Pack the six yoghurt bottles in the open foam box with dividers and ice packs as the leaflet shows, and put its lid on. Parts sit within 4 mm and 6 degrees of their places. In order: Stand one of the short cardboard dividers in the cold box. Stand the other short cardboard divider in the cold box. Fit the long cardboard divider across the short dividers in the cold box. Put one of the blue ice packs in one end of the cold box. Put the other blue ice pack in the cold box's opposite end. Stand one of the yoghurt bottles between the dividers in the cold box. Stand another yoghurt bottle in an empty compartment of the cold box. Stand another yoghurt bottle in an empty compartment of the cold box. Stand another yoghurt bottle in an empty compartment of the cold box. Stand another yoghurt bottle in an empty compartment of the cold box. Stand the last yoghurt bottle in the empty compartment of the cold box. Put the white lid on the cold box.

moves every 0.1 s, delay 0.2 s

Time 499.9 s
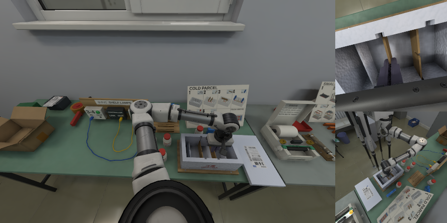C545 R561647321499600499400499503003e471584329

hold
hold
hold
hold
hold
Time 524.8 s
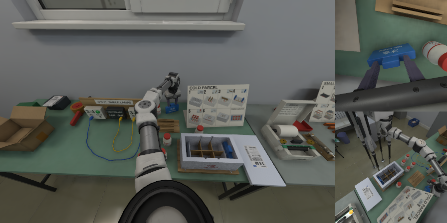C545 R506645416500600500407500463054e475583331

hold
hold
hold
hold
hold
R500500500500500500504
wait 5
R500488500500502500500
R500476500500505500500
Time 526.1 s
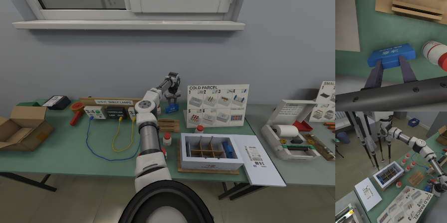C545 R506645416500600500407500463036e475583331

R500464499500511500500
R500460498500516500500
R501459496500519500500e497476500
R502463493500520500500e493477497
R502468488500520500500
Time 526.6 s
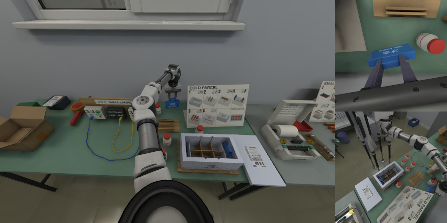C545 R506630415500600500402500481036e474578331

R502474483499520500500
R504477479499520500500
R505481474500519500500
R507486468500519500500e474493489
R507491464499520500500e474494488
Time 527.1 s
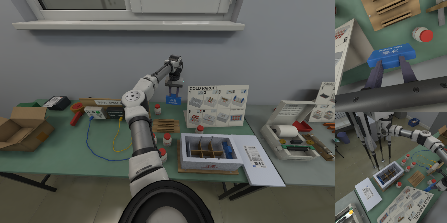C545 R508616407500600500402500518036e467570328

R508495461499520500500e474498487
R508498458500519500500e473502486
R509500456499519500500e476501486
R509500456499520500500e479501487
R509500456499520499500e481502488
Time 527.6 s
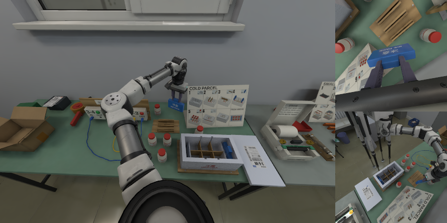C545 R512613387499600501414499552036e453568321

R509500456499519499500e483504489
R509500456499519500500e486502490
R510500456500520500500e488502491
R509499456500520500500e488503491
R509499456499520500500e489503492
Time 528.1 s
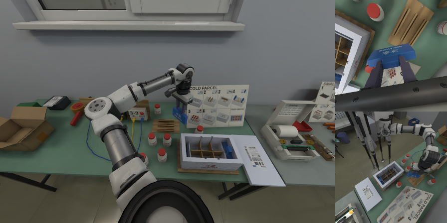C545 R517612364500600501439499579036e443569314

R509500456499519500500e491502493
R509500456499519500500e492502494
R509500456499520500500e494505496
R509499456499520499500e496505497
R509500456499518500500e498502499
